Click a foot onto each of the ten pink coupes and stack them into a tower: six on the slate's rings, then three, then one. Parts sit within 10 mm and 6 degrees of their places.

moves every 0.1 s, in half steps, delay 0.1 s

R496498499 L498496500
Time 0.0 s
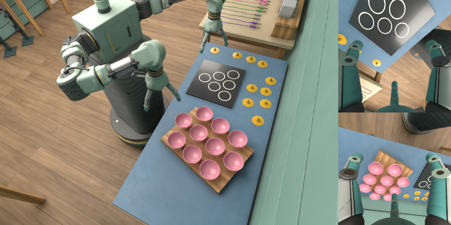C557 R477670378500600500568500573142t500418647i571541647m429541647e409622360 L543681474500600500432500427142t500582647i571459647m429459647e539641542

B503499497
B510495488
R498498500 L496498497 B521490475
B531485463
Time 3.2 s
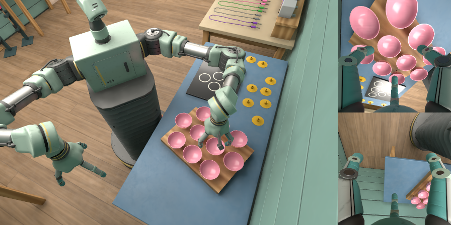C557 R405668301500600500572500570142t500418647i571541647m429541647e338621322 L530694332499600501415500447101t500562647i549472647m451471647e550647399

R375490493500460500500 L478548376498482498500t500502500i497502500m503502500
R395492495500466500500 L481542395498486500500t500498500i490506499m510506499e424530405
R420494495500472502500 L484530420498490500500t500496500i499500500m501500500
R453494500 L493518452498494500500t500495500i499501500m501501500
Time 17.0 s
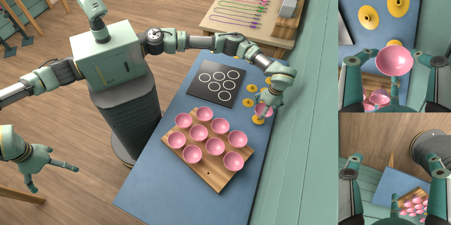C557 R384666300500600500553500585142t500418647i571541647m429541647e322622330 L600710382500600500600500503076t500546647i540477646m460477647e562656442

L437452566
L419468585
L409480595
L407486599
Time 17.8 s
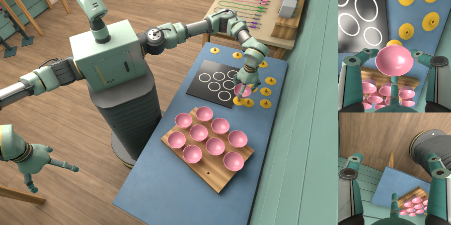C557 R384666300500600500553500585142t500418647i571541647m429541647e322622330 L573702410501600500600499503076t500546647i540477646m460477647e556647479

L424490580
L442492561
L465494536
L482496519
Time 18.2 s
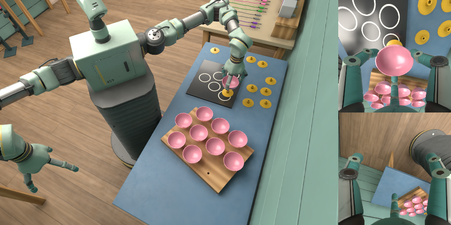C557 R384666300500600500553500585142t500418647i571541647m429541647e322622330 L563700421501600500600499503076t500546647i540477646m460477647e549642491

hold
hold
L498496502
hold
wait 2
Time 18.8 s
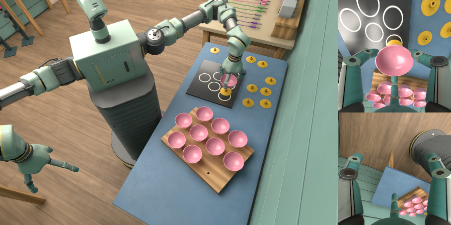C557 R384666300500600500553500585142t500418647i571541647m429541647e322622330 L562700422500600500600500503076t500546647i540477646m460477647e549642492

L499518504e502512498
L499540506498502500500e500514502
L499558506e500512502
L499558504
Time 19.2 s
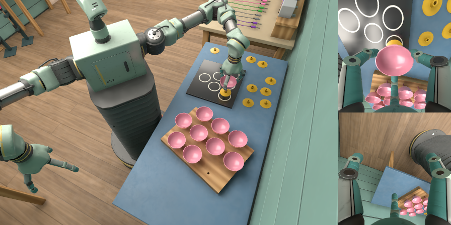C557 R384666300500600500553500585142t500418647i571541647m429541647e322622330 L562706423500600499600500502076t500546647i540477646m460477647e549643492

L498544502
L498526502
L498510500
hold
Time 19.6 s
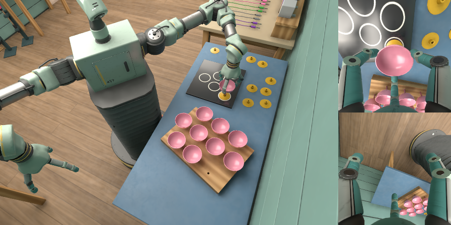C557 R384666300500600500553500585142t500418647i571541647m429541647e322622330 L562712423500600499600500502076t500546647i540477646m460477647e549644492

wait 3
Lt500490499i487507498m513507498
Lt500497500i496503500m505502500
L498498502t500501500i501500500m499500500
Lt500502500i502499500m498499500
Lt500503500i502498500m497499500
Lt500504500i503498500m497498500
Lt500505500i504498500m496498500
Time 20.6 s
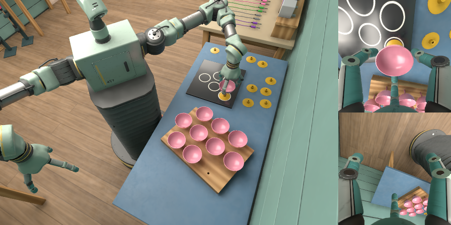C557 R384666300500600500553500585142t500418647i571541647m429541647e322622330 L562712423500600499600500502082t500549647i543475647m457475647e549644492

Lt500503500
hold
hold
L500494502t500502500i502499500m498499500
L500474502
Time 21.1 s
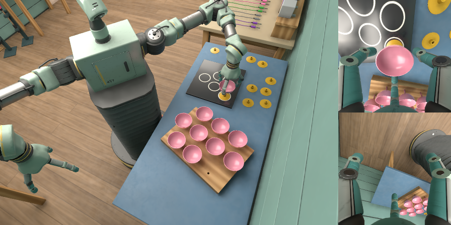C557 R384666300500600500553500585142t500418647i571541647m429541647e322622330 L562712423500600499600500502090t500553647i546474647m454474647e549644492

L498452498t500502500
L495438481500504500500
L494438456500508500500
L490456419500512500500
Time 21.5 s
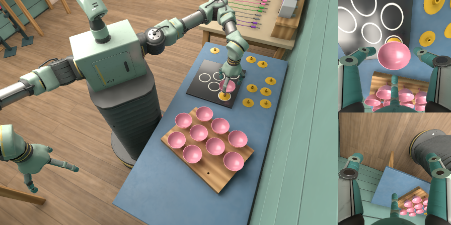C557 R384666300500600500553500585142t500418647i571541647m429541647e322622330 L562704420500600499600500500093t500555647i547473647m453473647e550643490

L488478388500514500500
L488496368500514500500
L487504361500514500500
L485506361500514500500
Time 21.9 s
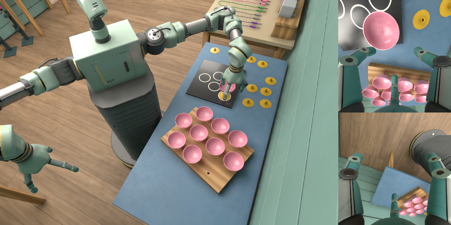C557 R384666300500600500553500585142t500418647i571541647m429541647e322622330 L560702400500600499600500492093t500555647i547473647m453473647e558650471

L485504361500516500500
L485504361500516500500
L485504359500516498500e507522349
L485504359500516498500e498508353
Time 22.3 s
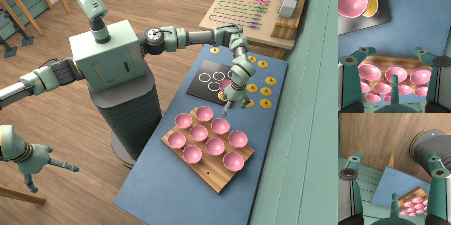C557 R384666300500600500553500585142t500418647i571541647m429541647e322622330 L558703377499600500599501484093t500555647i547473647m453473647e562656447

L485504359498516498500e489504358
L485504361498516500500e480504356
L487504361498516500500
L487504361500514500500
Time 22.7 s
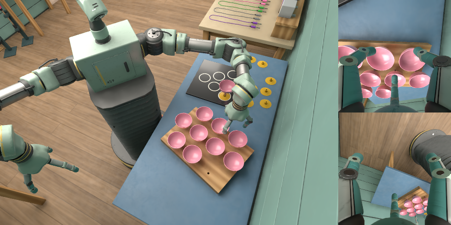C557 R384666300500600500553500585142t500418647i571541647m429541647e322622330 L556704354499600500597501475093t500555647i547473647m453473647e559657424

L487504361500514498500
L484504363500514498500
L486504367498516498500
L488502390498514500500
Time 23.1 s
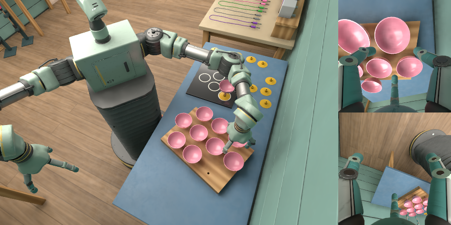C557 R384666300500600500553500585142t500418647i571541647m429541647e322622330 L554706331500600501594501467093t500555647i547473647m453473647e551655401

L491500417498510500500
L495500452
L498498477
L499498494
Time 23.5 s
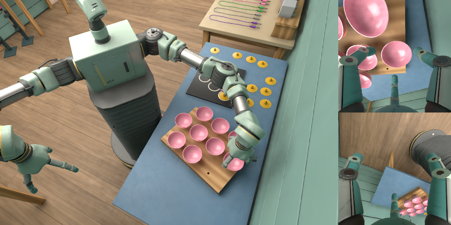C557 R384666300500600500553500585142t500418647i571541647m429541647e321622330 L553706320499600501593501462093t500555647i547473647m453473647e544654390

hold
L500498502
hold
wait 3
L501498504
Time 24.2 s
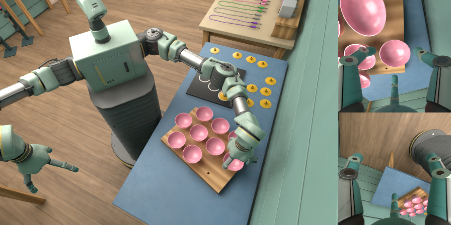C557 R384666300500600500553500585142t500418647i571541647m429541647e321622330 L553706319500600500593500462093t500555647i547473647m453473647e543653389

hold
L501498504
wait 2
L499514504500502500500
L501532504
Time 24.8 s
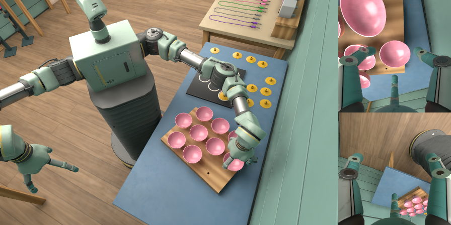C557 R384666300500600500553500585142t500418647i571541647m429541647e321622330 L553706319500600500593500462093t500555647i547473647m453473647e543654389

L501546504
L501544504
L500530502
hold
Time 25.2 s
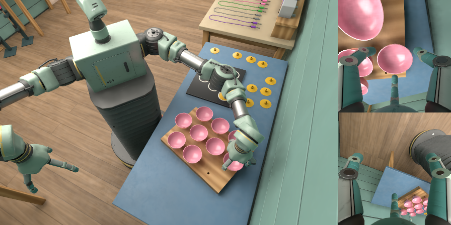C557 R384666300500600500553500585142t500418647i571541647m429541647e321622330 L553714319500600500592501462093t500555647i547473647m453473647e543658389

hold
Lt500496500i496502500m503502500
Lt500489500i490505500m510505500
Lt500496500i495503500m505503500
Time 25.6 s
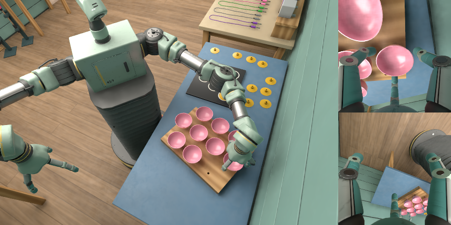C557 R384666300500600500553500585142t500418647i571541647m429541647e321622330 L553714319500600500592500462085t500550647i544475647m456475647e543658389

Lt500499500i498501500m501501500
Lt500497499i496502499m504502499
Lt500491498i489506498m511506498
Lt500486498i483510497m518510497
Lt500486498i482510497m518510497
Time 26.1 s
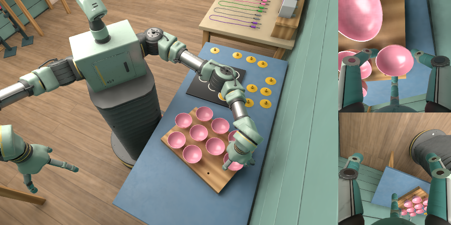C557 R384666300500600500553500585142t500418647i571541647m429541647e321622330 L553714319500600500592500462076t500546646i540477646m460477646e543658389

L499494504
L499476504
L499452504
L500422502498496500500
L499404504500492500500
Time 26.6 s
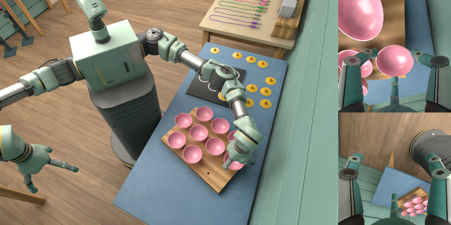C557 R384666300500600500553500585142t500418647i571541647m429541647e321622330 L553710319500600500592500462076t500546646i540477646m460477646e543655390

L504384511500488500500
L512374523500484500500
L530382546500482500500
L548402572500480500500
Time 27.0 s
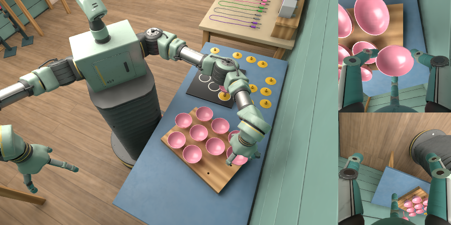C557 R384666300500600500553500585142t500418647i571541647m429541647e321622330 L555692321500600500595500468076t500546646i540477646m460477646e545643391

L566440597500478500500e545476575
L576472609500478500500e549500586
L580500616500478500500
L580516616502480500500
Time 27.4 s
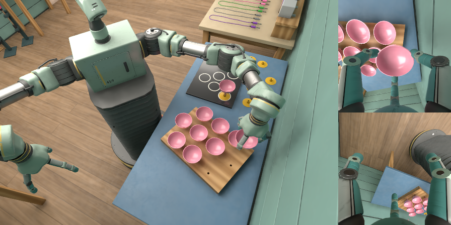C557 R384666300500600500553500585142t500418647i571541647m429541647e322622330 L565682336500600500598500480076t500546646i540477646m460477646e553641406

L580520616500480500500
L578522616500480500500
L580522616500478500500
L578522616502478500500
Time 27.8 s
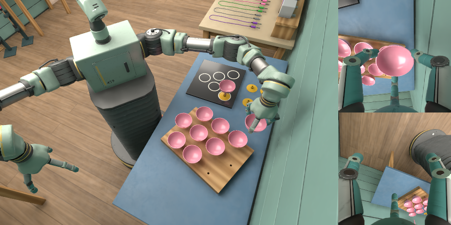C557 R384666300500600500553500585142t500418647i571541647m429541647e322622330 L579686354500600500600500492076t500546646i540477646m460477646e559644423

L580522616502478500500
L578522616500480500500
L580522616500480500500
L578522616500480500500
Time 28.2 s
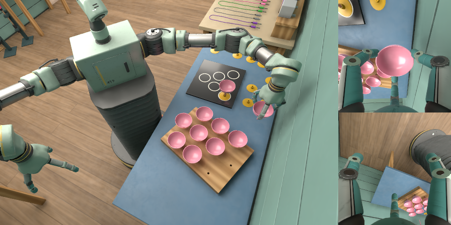C557 R384666300500600500553500585142t500418647i571541647m429541647e322622330 L591690371500600500600500503076t500546646i540477646m460477646e561645434

L578522616500478500500
L578522616500478498500
L578520616500478498500
L575520611500480498500
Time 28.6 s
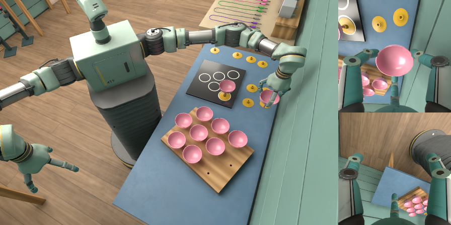C557 R384666300500600500553500585142t500418647i571541647m429541647e322622330 L604694390499600500599501515076t500546646i540477646m460477646e562647445

L564516595500482500500
L547512574500488500500
L528506546500492500500
hold
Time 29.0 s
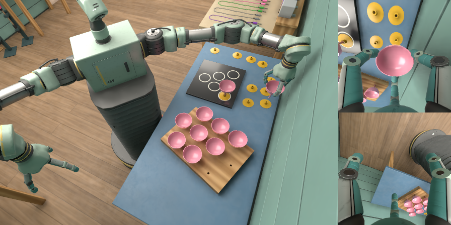C557 R384666300500600500553500585142t500418647i571541647m429541647e322622330 L616698407499600500597501525076t500546646i540477646m460477646e562648451

hold
hold
hold
hold
hold
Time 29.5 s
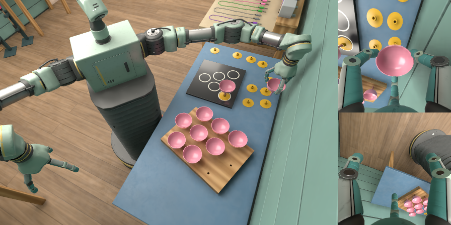C557 R384666300500600500553500585142t500418647i571541647m429541647e322622330 L618698409500600500596500526076t500546646i540477646m460477646e562648451

L494494497
hold
hold
hold
hold
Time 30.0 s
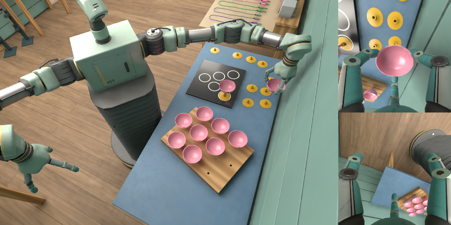C557 R384666300500600500553500585142t500418647i571541647m429541647e322622330 L617698408500600500596500526076t500546646i540477646m460477646e562648451

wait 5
L498520500
L498546500
L498566500
L498566500
L498552500500500500500
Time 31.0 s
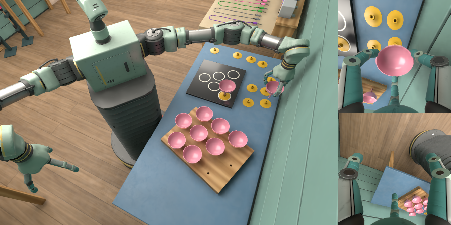C557 R384666300500600500553500585142t500418647i571541647m429541647e322622330 L617705408500600500596500526076t500546646i540477646m460477646e562652451

L498534502
L498522502
L498514502500500500500
L498508502i483510496m518509496
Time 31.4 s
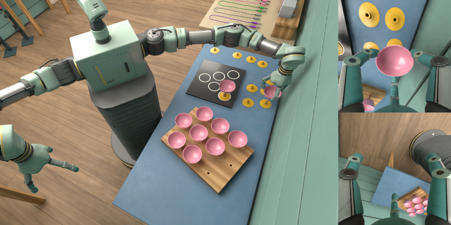C557 R384666300500600500553500585142t500418647i571541647m429541647e322622330 L617712408499600500596501526076t500546646i540477646m460477646e562654451

hold
hold
hold
L496502501
L496508501t500491499i487508498m513507498
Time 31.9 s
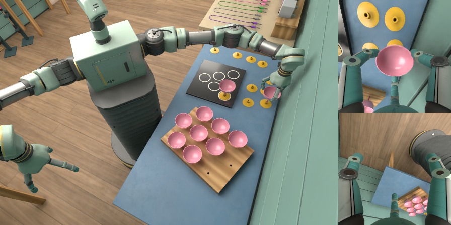C557 R384666300500600500553500585142t500418647i571541647m429541647e322622330 L617713408499600500596501526076t500546646i540477646m460477646e562654451

L498510502t500497500i496503500m505502500
L498512502t500501500i501500500m499500500
L498526500t500502500i501499500m498499500
L498550502t500503500i502498500m498499500
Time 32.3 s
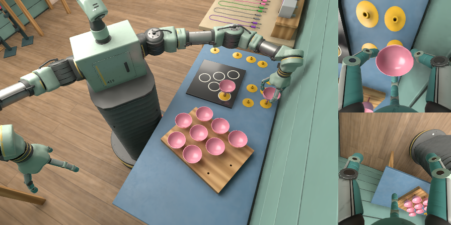C557 R384666300500600500553500585142t500418647i571541647m429541647e322622330 L617715408499600500596501526079t500548646i541477646m459476647e562655451

L498574500500500498500t500502500
L498586502i502499500
L498580502
L497566504
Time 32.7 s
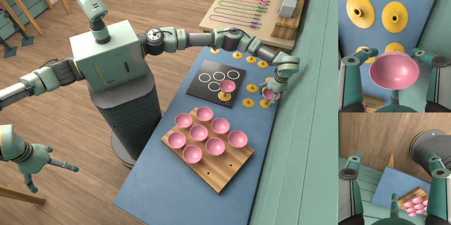C557 R384666300500600500553500585142t500418647i571541647m429541647e322622330 L617727408500600500596500526083t500550646i543475646m457475647e561660450

L499550506
L499538508t500504500i504498500m496498500
L499540508t500505500i504497500m495497500
Lt500504500i504497500
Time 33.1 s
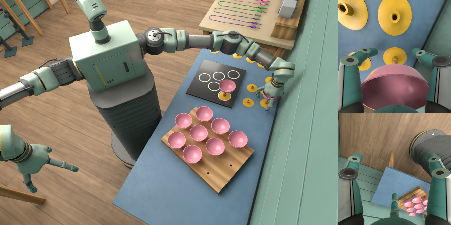C557 R383666300500600500553500585142t500418647i571541647m429541647e322622330 L617733408501600499596500527088t500552646i545474646m455474646e561662449

L499514504t500502501
L498486500t500500501i500500501
L498450500t500497501i497501501m503501501
L498416500t500491500i490505500m509505500
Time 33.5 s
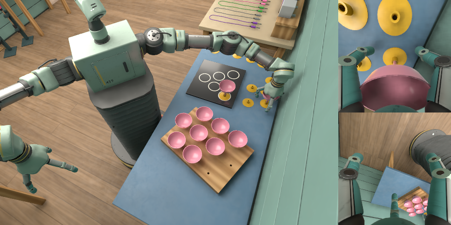C557 R384666300500600500553500585142t500418647i571541647m429541647e322622330 L617732408500600500596500526099t500558647i550471646m450471646e561661449

L496394501t500492500i491505500m509505500
L493396503t500493500i492505500m508505500
L494428501t500504500i505498500m496498500
L498462502
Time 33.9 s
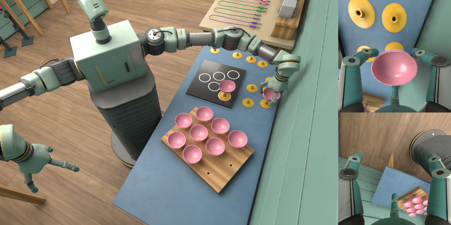C557 R384666300500600500553500585142t500418647i571541647m429541647e322622330 L617717408500600500596500526079t500549647i540476647m459477646e562655452

hold
Lt500495500i496502500m504502500
Lt500489500i496502500m505503500
Lt500495500i496502500
